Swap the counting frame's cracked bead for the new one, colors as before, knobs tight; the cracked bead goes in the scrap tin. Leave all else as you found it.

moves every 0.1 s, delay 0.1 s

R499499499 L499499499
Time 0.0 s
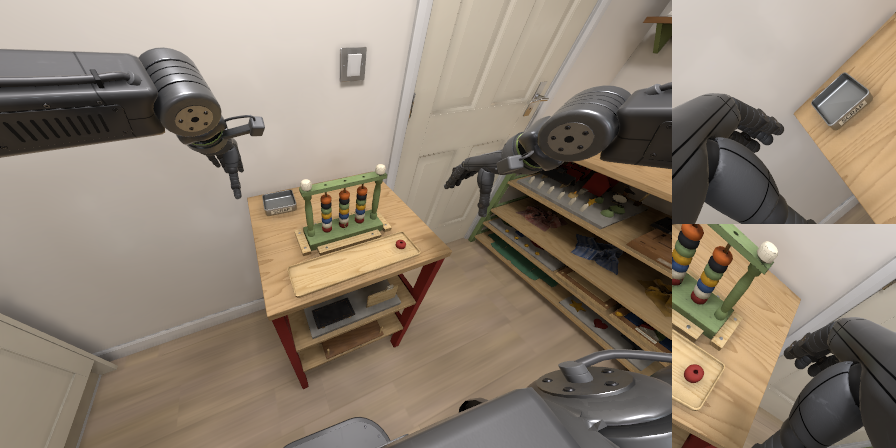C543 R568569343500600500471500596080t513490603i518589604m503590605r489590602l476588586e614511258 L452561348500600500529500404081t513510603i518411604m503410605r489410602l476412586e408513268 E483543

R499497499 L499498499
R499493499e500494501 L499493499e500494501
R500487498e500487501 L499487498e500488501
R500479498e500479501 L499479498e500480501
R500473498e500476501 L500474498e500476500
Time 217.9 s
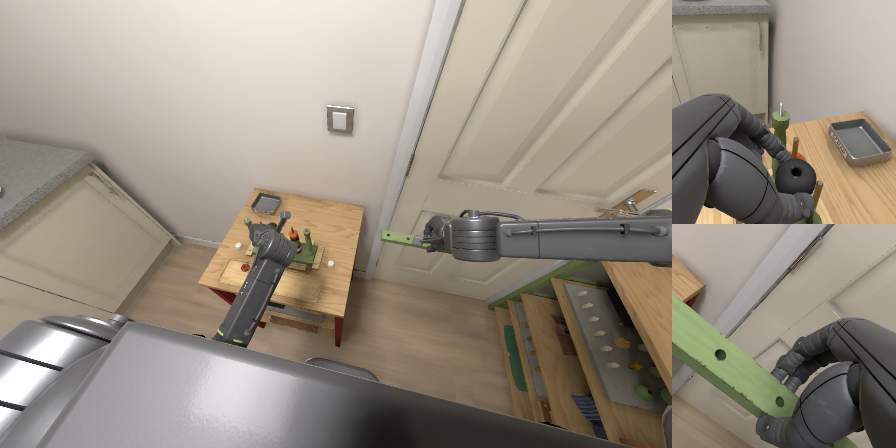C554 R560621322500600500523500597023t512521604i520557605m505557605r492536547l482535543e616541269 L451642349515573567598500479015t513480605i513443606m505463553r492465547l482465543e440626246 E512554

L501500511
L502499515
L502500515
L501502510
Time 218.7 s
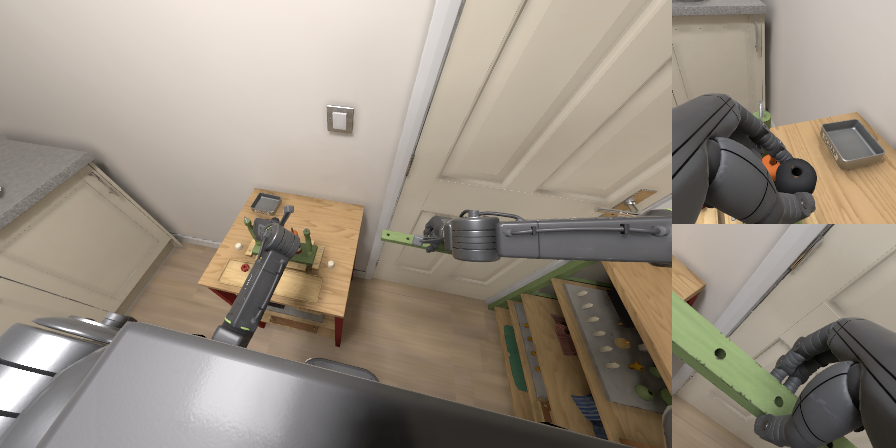C554 R560621322500600500523500597023t513521605i520557605m505557605r492536547l482535543e616541269 L452645355514573567598500479015t513480605i513443606m505463553r492464547l482465543e442626251 E512554

L499511499
L500519499e498500499
L500528499e498500499
L499533499
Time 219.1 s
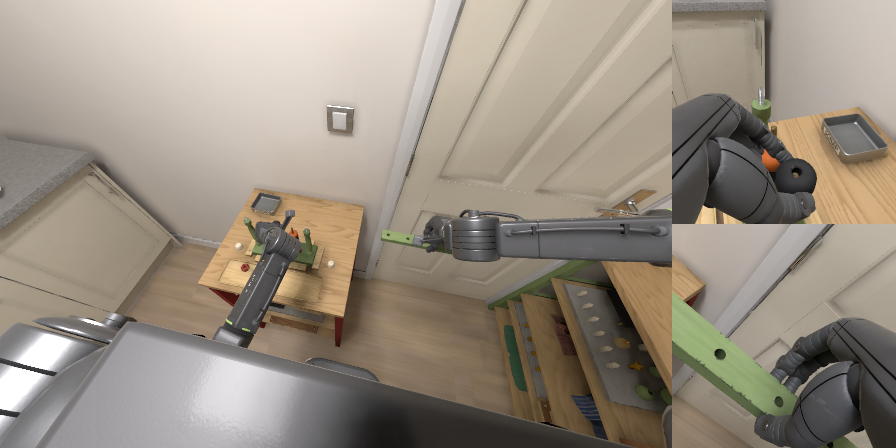C554 R560621322500600500523500597023t513521605i520557605m505557605r492536547l482535543e616541269 L452651355514573567598501479015t513480605i513443606m505463553r492464547l482465543e441626251 E512554

L499531499
L500525499e498500502
L500518499e495499504
hold
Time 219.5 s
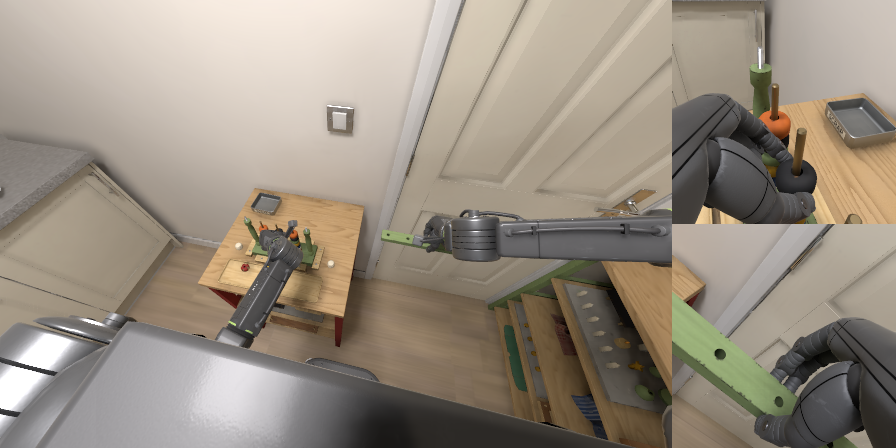C554 R560621322500600500523500597023t513521605i520557605m505557605r492536547l482535543e616541269 L452661355514573567598501479015t513480605i513443606m505463553r492464547l482465543e441626251 E512554

L499503499
hold
hold
L500500499
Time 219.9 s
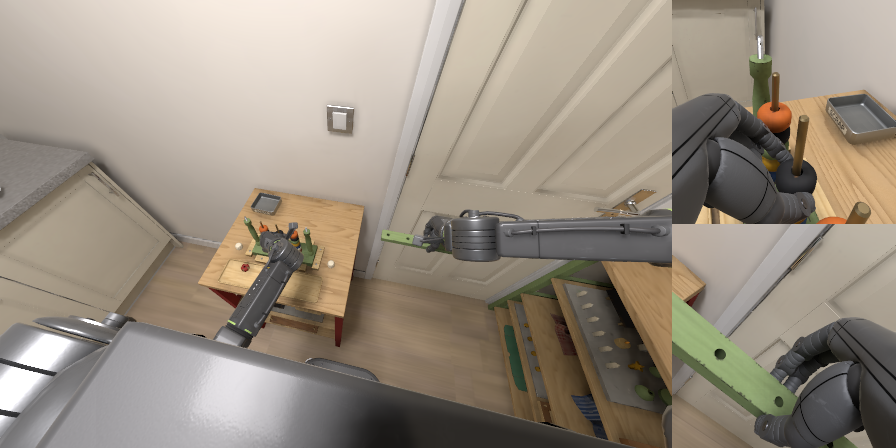C554 R560621322500600500523500597023t513521605i520557605m505557605r492536547l482535543e616541269 L452662355514573567598501479015t513480605i513443606m505463553r492464547l482465543e440626251 E512554

Lt500490498i501509498
Lt500497499i500503499
Rt500515495 Lt500501500i500499500
Lt500501500i500499500
Lt500502500i500498500
Lt500502500i500498500
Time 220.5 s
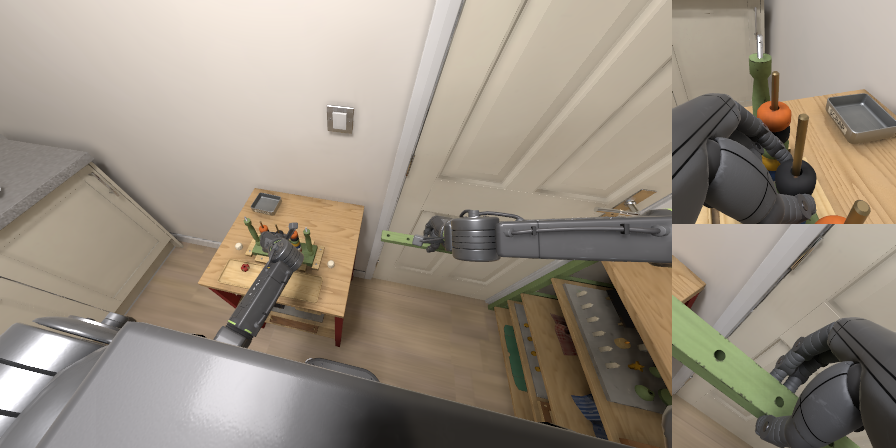C554 R560621322500600500523500597023t512521604i520557605m505557605r492536547l482535543e616541269 L452662355514573567598501479018t513482605i513441606m505463553r492464547l482465543e440626251 E512554

Lt500504500i500495500m500500501r500500501l500500501
Lt500503500i500496500m500501505r500501504l500501503
Lt500501500m500500505r500501503
Lm500500505r500501506l501501504
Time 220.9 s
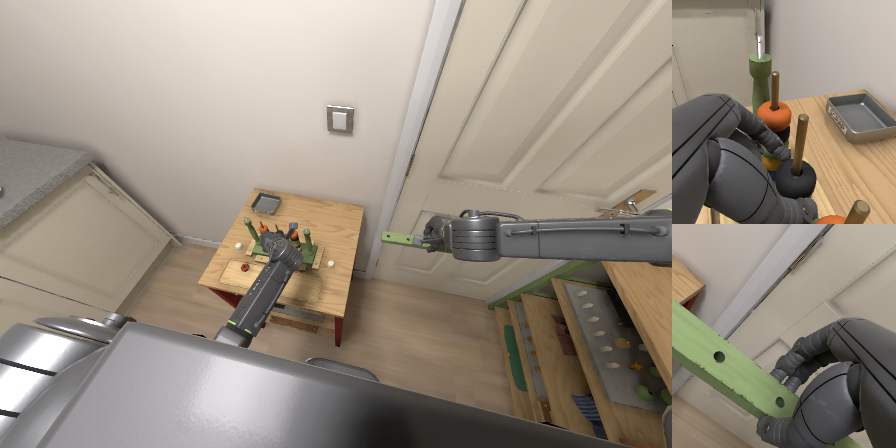C554 R560621322500600500523500597023t511521604i520557605m505557605r492536547l482535543e616541269 L452662355514573567598501479023t513485605i513436606m505463556r492465550l482466545e440626251 E512554

L499499497m500500505l500500503
Rt503515496 L497497487
L494497476l500500501
L490501463r500500501l501501502
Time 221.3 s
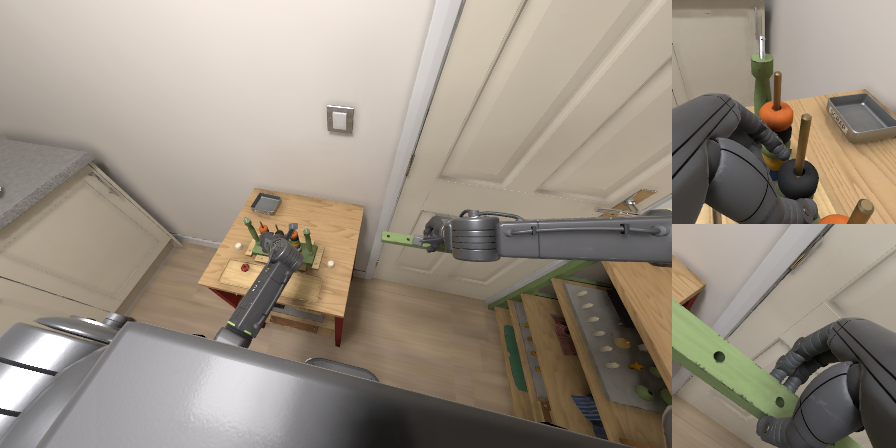C554 R560621322500600500523500597023t512521604i520557605m505557605r492536547l482535543e616541269 L451662353514573567598500479022t513485605i513436606m505464562r492466554l482466548e439626247 E512554

L487509455e484495461
L484523455t499500500e483493462
L483537458e486493468
L482544462e491494474
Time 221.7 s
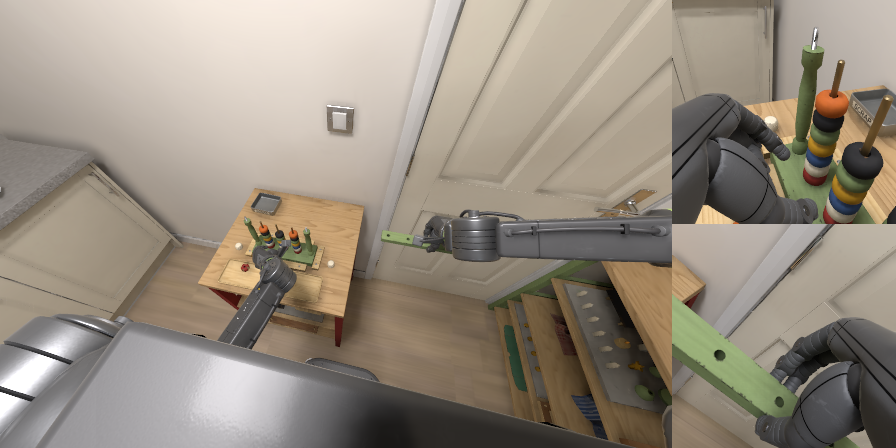C554 R560621322500600500523500597023t512521604i520557605m505557605r492536547l482535543e616542270 L447667339514573567598501479023t513485605i513436606m505463562r492466555l482467550e434624234 E512554

L483544465e493494478
L486536471e495495485
L490527478
L494515487
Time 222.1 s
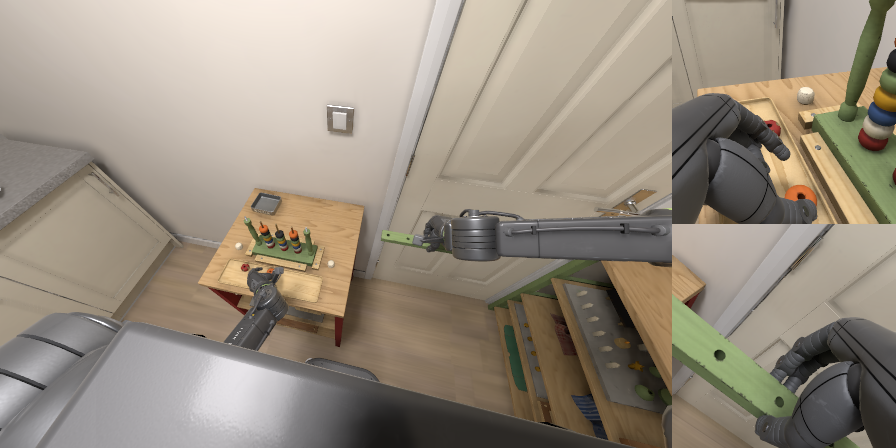C554 R560621322500600500523500597023t512521604i520557605m505557605r492536547l482535543e616541269 L441681327514573567598501479023t512485605i513436606m505463562r492466555l482467550e432622228 E512554

hold
hold
hold
L501505504
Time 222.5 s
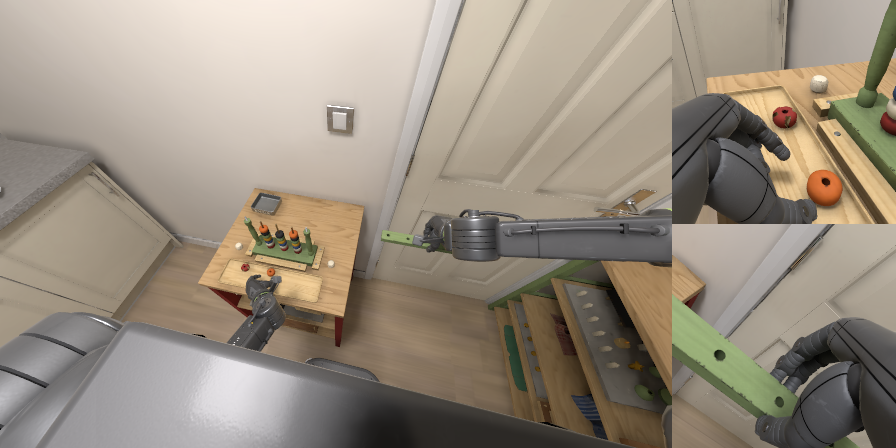C554 R560621322500600500523500597023t512521604i520557605m505557605r492536547l482535543e616542270 L440684325514573567598501479023t512485605i513436606m505463562r492466555l482467550e432622227 E512554

L502509510
L503513514
L503513515
L503512513500500499500
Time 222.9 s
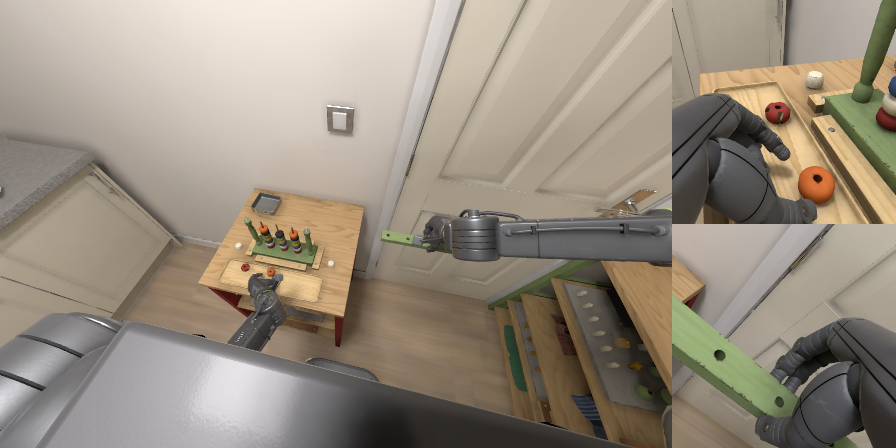C554 R560621322500600500523500597023t512521604i520557605m505557605r492536547l482535543e616541270 L441687329514573567598501479023t512485605i513436606m505463562r492466555l482467550e434624232 E512554

L503510511
hold
hold
hold
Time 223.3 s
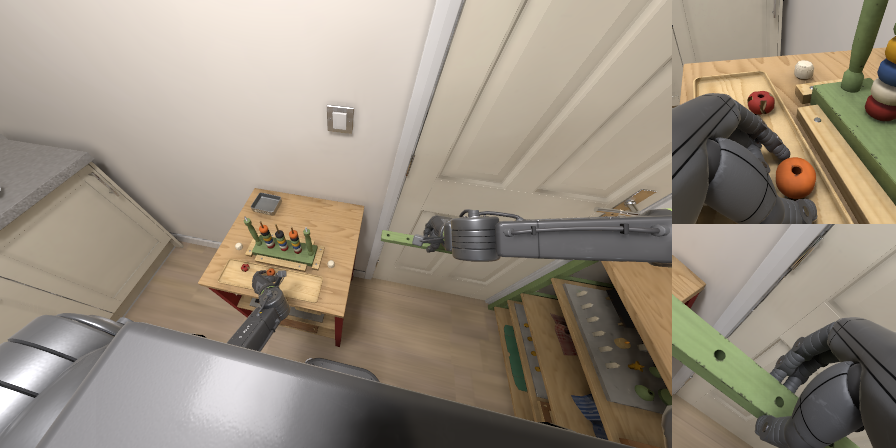C554 R560621322500600500523500597023t512521604i520557605m505557605r492536547l482535543e616541269 L442691332514573567598500479023t512485605i513436606m505463562r492466555l482467550e436625236 E512554

L499500499
hold
Lt500497500i500504500
Lt500495500i500506500
Lt500495500i500506500
Lt500495500i500506500
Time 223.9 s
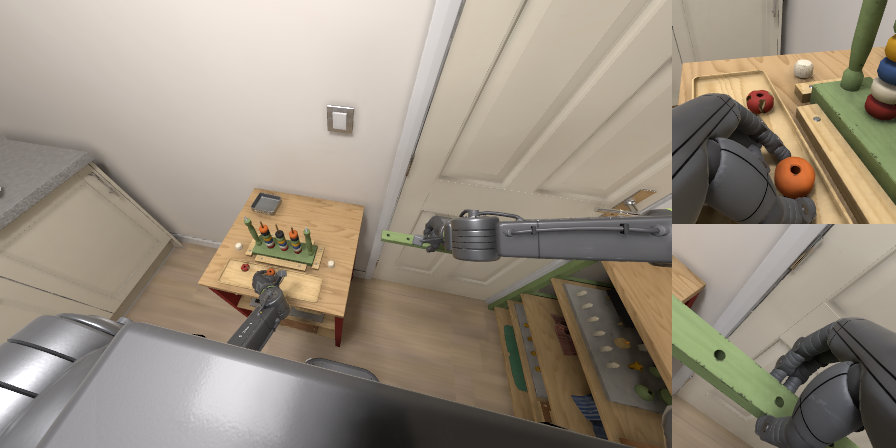C554 R560621322500600500523500597023t512521604i520557605m505557605r492536547l482535543e616541269 L442691332514573567598500479017t512482605i513440606m505463562r492466555l482467550e436625236 E512554

Lt500499500i500502500
Lt501495499i501506498
Lt501490498i502511497m500500498r500500497l500500498
Lt501487497i502513497m500500497
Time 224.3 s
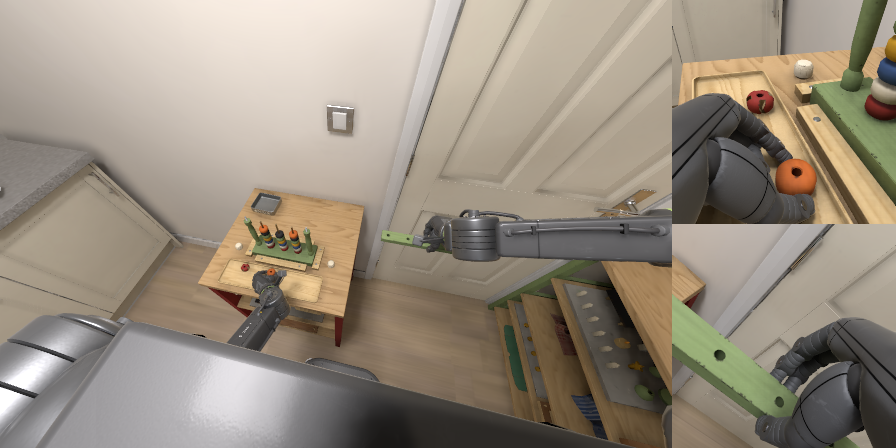C554 R560621322500600500523500597023t512521604i520557605m505557605r492536547l482535543e616541269 L442691332514573567598500479015t513481605i513442605m505463562r492466555l482467550e436625236 E512554

L500498500i501511497
L500488500t501487497i501512497m500500497r500500498l501500498
L500476500r500500498
L502462502m500500497r500500498l501500498e491497491
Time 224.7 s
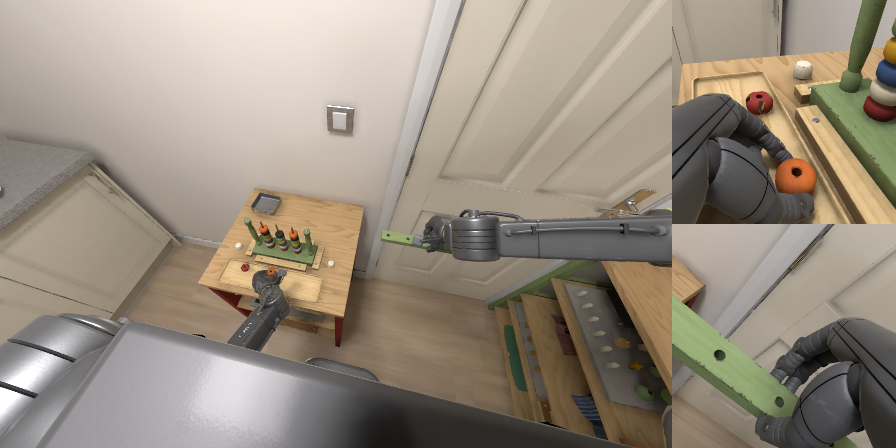C554 R560621322500600500523500597023t512521604i520557605m505557605r492536547l482535543e616541269 L442688332514573567598500479014t513480605i513443605m506463558r492466552l483467547e435624234 E512554

L505451506e491497494
L508445510m500500497r499500498l500500498e494499499
L510443513e499500504
L511442515e502502509
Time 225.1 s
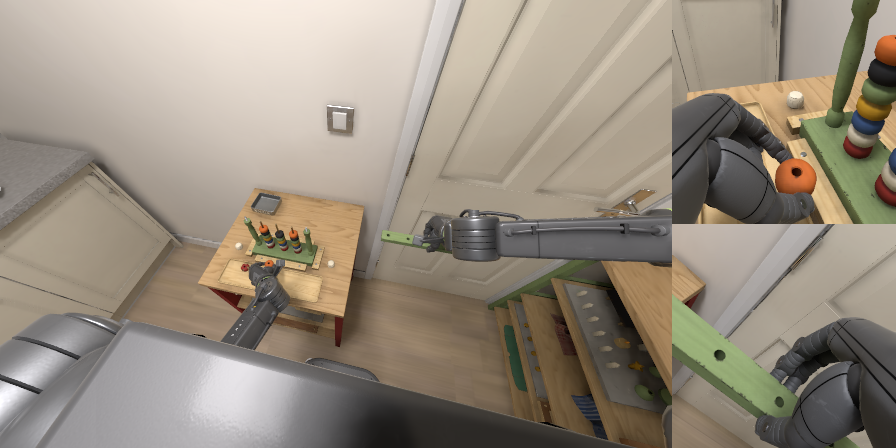C554 R560621322500600500523500597023t512521604i520557605m505557605r492536547l482535543e616541270 L444672335514573566598500479014t513480605i513443605m506463555r492466550l483467545e433624233 E512554

L512442517m500499498r500499498l500499499e505503515
L512445520e507505522
L512449523e510505528
L510461525e510504531
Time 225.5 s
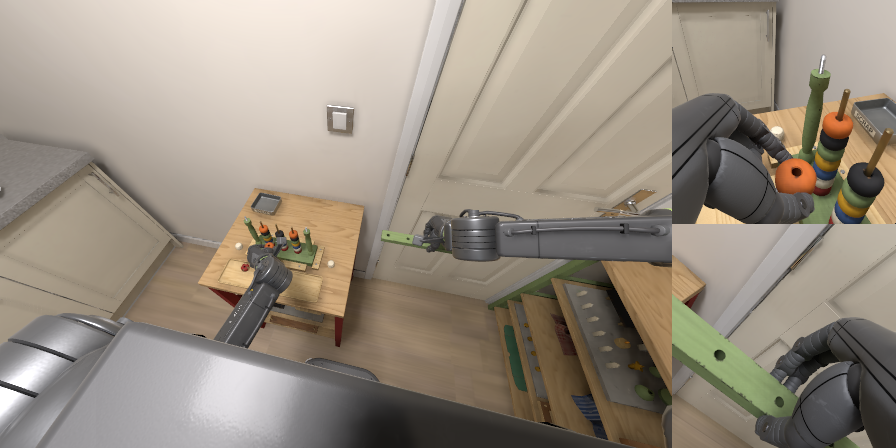C554 R560621322500600500523500597023t512521604i520557605m505557605r492536547l482535543e616541269 L448652341514573566598500479015t513480605i513443605m506462553r492465548l482466544e435625240 E512554

L507473524r500499499l500499499
L504485517
hold
hold
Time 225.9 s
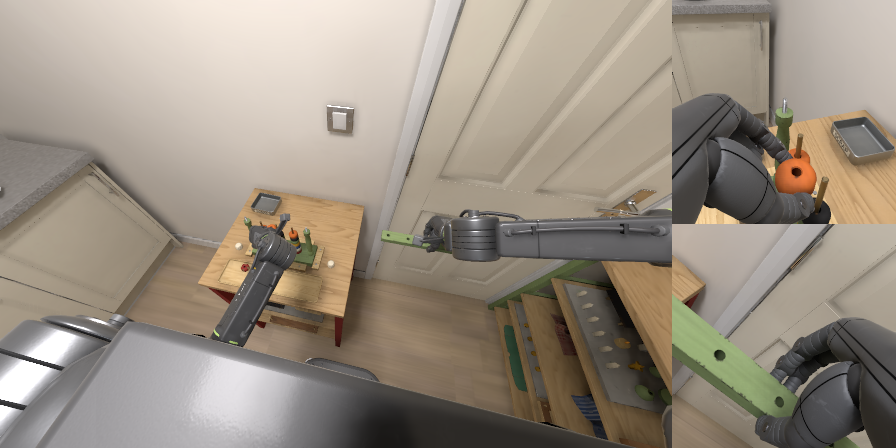C554 R560621322500600500523500597023t512521604i520557605m505557605r492536547l482535543e616541269 L451643349514573566598500479015t513480605i513443605m506462553r492465547l482465543e437626247 E512554

hold
hold
hold
hold
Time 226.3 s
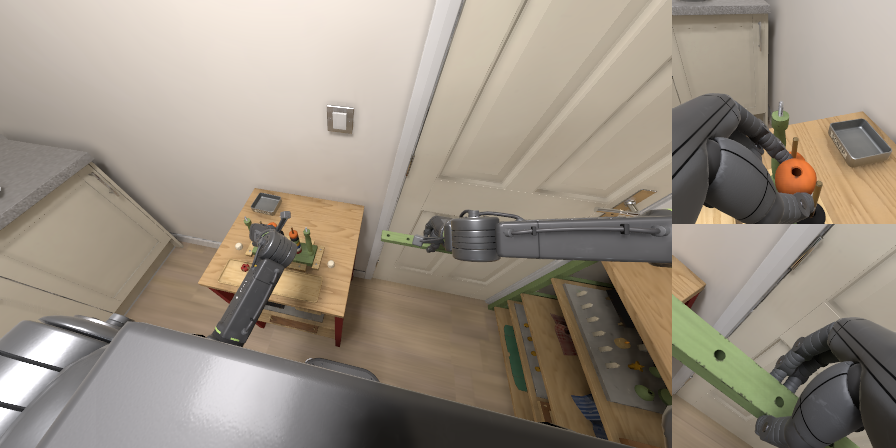C554 R560621322500600500523500597023t512521604i520557605m505557605r492536547l482535543e616541269 L451643349514573567598500479015t513480605i513443605m506462553r492465547l482465543e437626247 E512554

hold
L499500499
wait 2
L500500505
L501500511
L502500515
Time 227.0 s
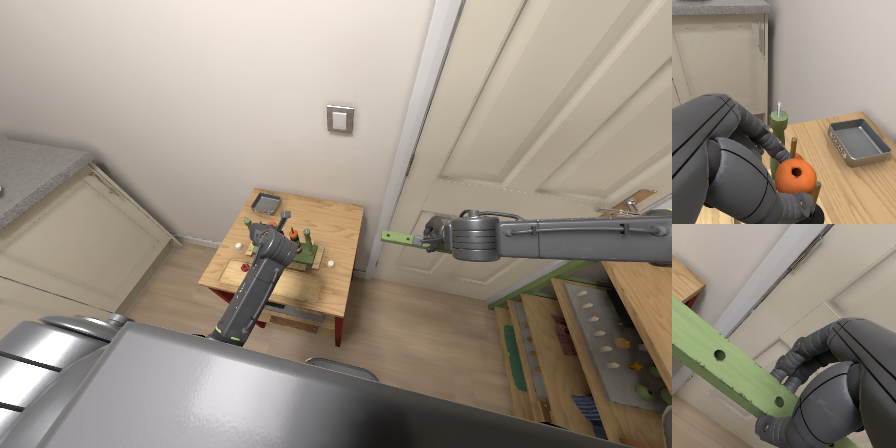C554 R560621322500600500523500597023t512521604i520557605m505557605r492536547l482535543e616542269 L451643351514573567598500479015t513480605i513443605m506462553r492465547l482465543e438626249 E512554

L502500515
L501502510
L500505504
L499508500
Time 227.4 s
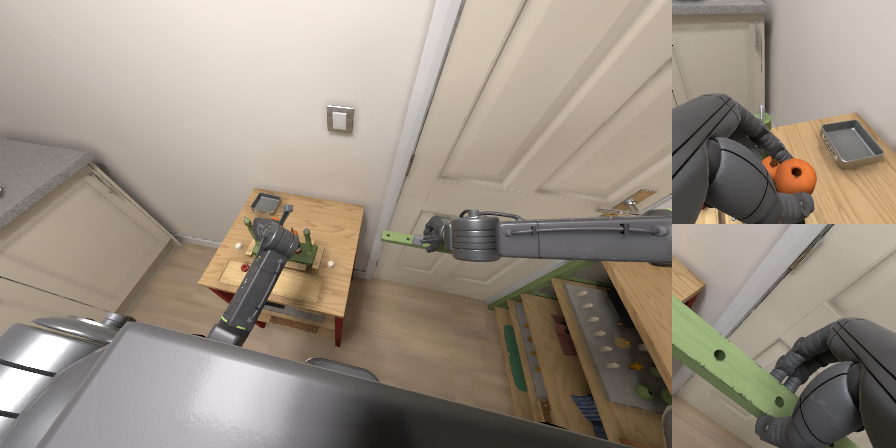C554 R560621322500600500523500597023t512521604i520557605m505557605r492536547l482535543e616541269 L452644355514573567598500479015t513480605i513443605m506462553r492465547l482465543e439626252 E512554

L499509498
L500511499
L500515499
L500522499e499500500
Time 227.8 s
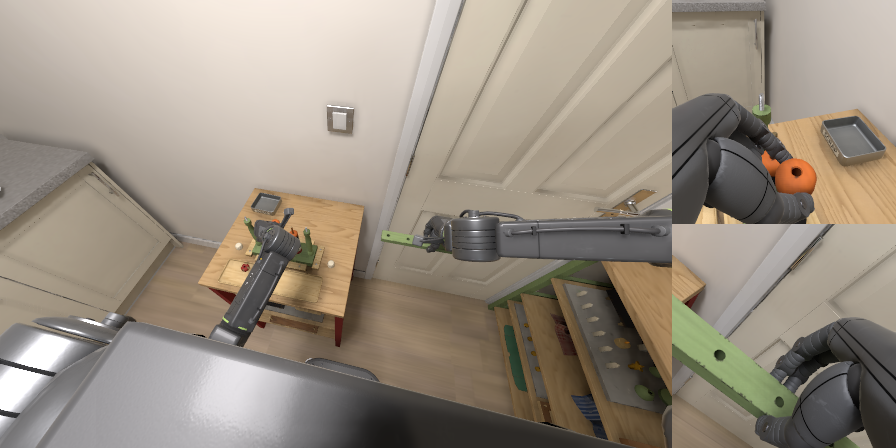C554 R560621322500600500523500597023t512521604i520557605m505557605r492536547l482535543e616541269 L452648355514573567598500479015t513480605i513443605m506462553r492465547l482465543e440626252 E512554

L499527499e499500500
L499525499e499500500
L499519499
L500511499
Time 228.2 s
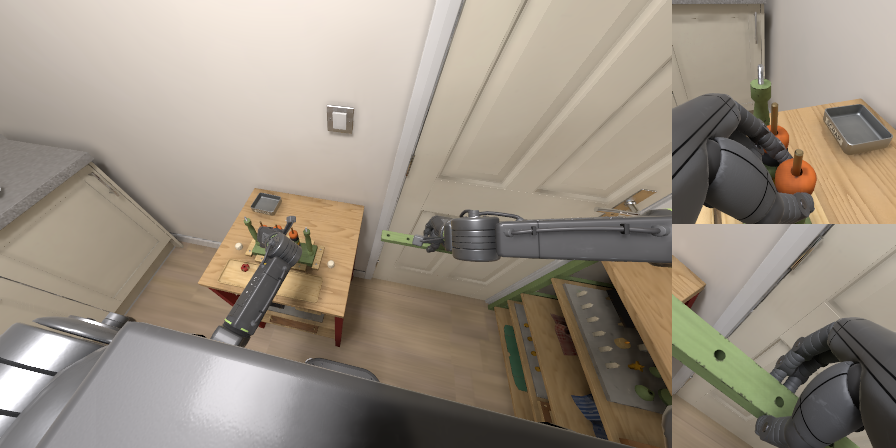C554 R560621322500600500523500597023t512521604i520557605m505557605r492536547l482535543e616541269 L452657355514573567598500479015t513480605i513443605m506462553r492465547l482465543e439626251 E512554

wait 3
Lt500490498i501509498
Lt500497499i500503499
Lt500501500i500499500
Lt500501500i500499500
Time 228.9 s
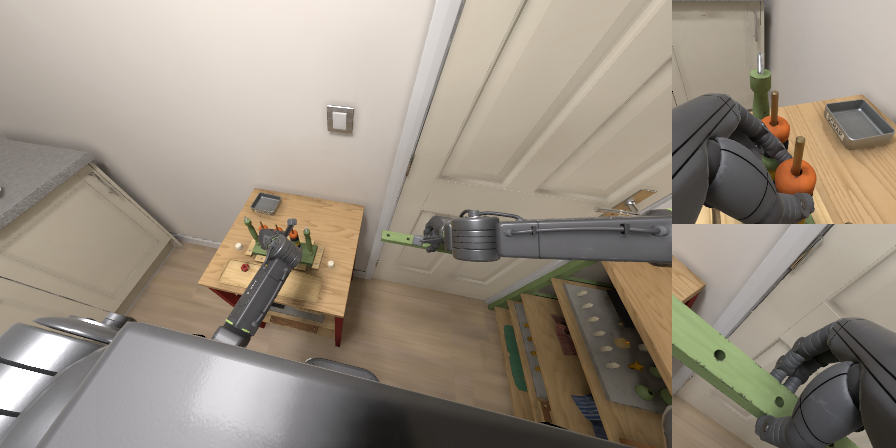C554 R560621322500600500523500597023t512521604i520557605m505557605r492536547l482535543e616541269 L452658355514573567598500479016t513481605i512442605m506462553r492465547l482465543e440626251 E512554

Lt500502500i500498500
Lt500502500i500498500
Lt500504500i500495500m500500501r500500501l500500501
Lt500503500i500496500m500501505r500502503l500501503
Lm500502506r500501505
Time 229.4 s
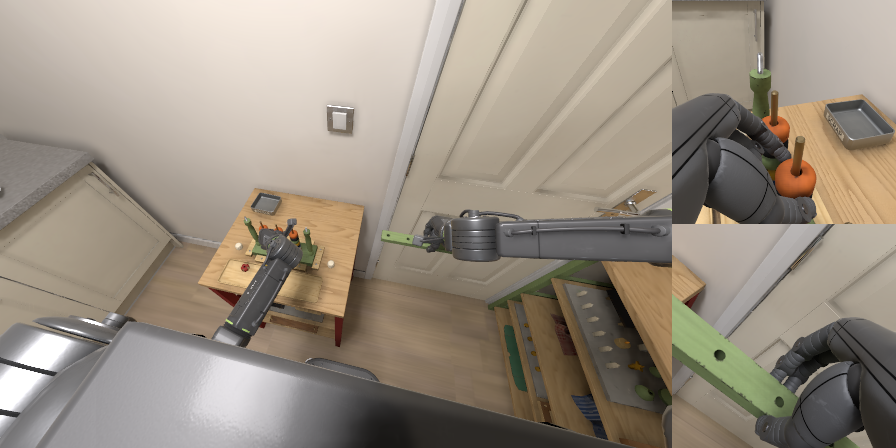C554 R560621322500600500523500597023t512521604i520557605m505557605r492536547l482535543e616541269 L452658355514573567598500479022t512485605i512437605m506463554r492465548l482465544e440626251 E512554

Lm500501506r500501503l501502504
L499499497m500500505r500500502l500500503
L497498487r500500502
L493497475l500500501
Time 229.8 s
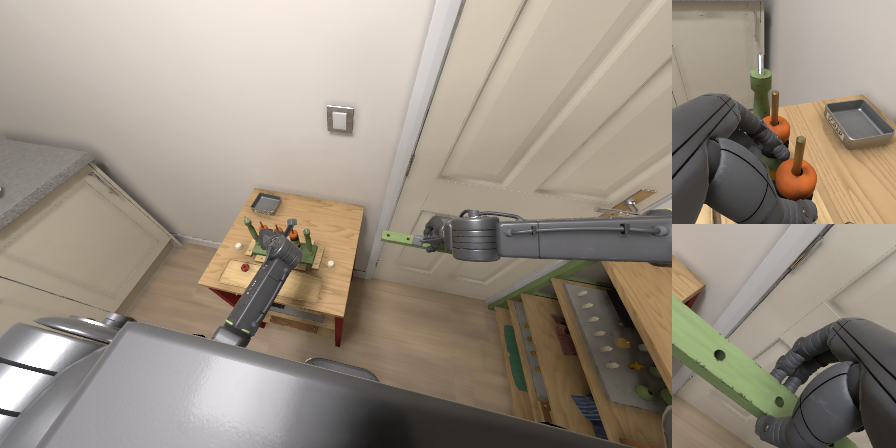C554 R560621322500600500523500597023t512521604i520557605m505557605r492536547l482535543e616541269 L452658354514573567598500479023t512485605i512436605m506464561r492466552l482466548e439626250 E512554

L484502464r500500502l500500501
L474509460m500500501r500500502e477494463
L464521464t500499500l500500501e473491467
L457532472r500500502l501501501e472489474
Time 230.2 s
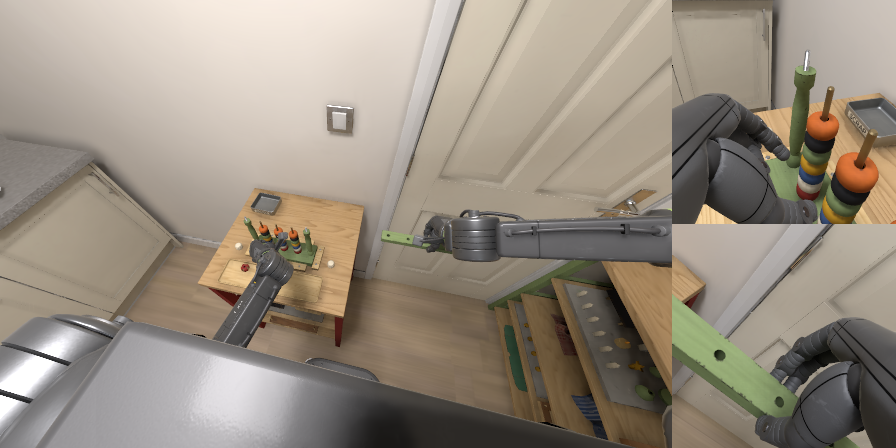C554 R560621322500600500523500597023t512521604i520557605m505557605r492536547l482535543e616541269 L444660342514573567598500479023t512485605i512436605m506464562r492466554l482466549e432624238 E512554

L453539478r500500501e475489481
L452541480e478490485
L452539480e481491488
L454537480e484492492
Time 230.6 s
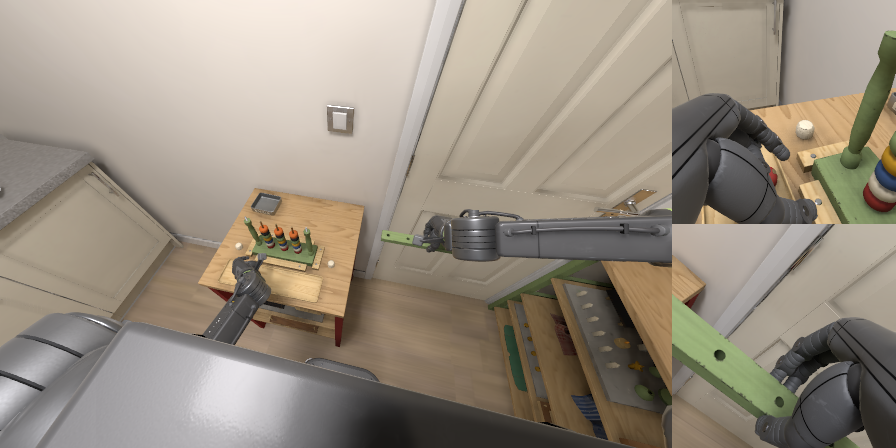C554 R560621322500600500523500597023t512521604i520557605m505557605r492536547l482535543e616541269 L427675334515573567598500479022t513485605i512436605m506464562r492466555l482467550e424620231 E512554

L462530483
Ri498491497m500495499 L472522487
L485513492
hold
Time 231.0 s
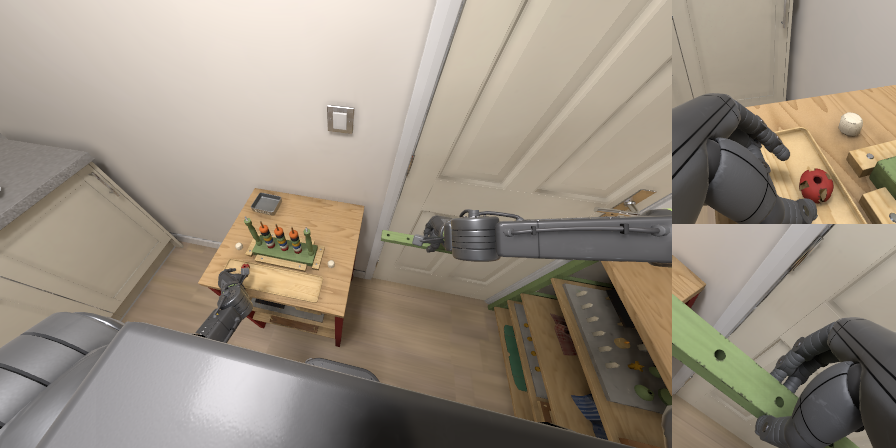C554 R561621322500600500523500597023t512521604i519557605m505557605r492536547l482535543e616542270 L416684330515573567598500479022t513485605i512436605m506464562r492466555l482467550e421619230 E512554

hold
hold
L500499500
L500500501
L501503505
